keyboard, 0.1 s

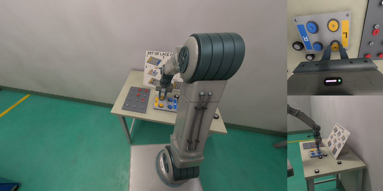R 140 539 478, 0 100 0, -98 0 19, 27. Base. Camera 582, 0 74 67, 100 0 0

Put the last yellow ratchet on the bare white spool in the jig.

> f3 x5
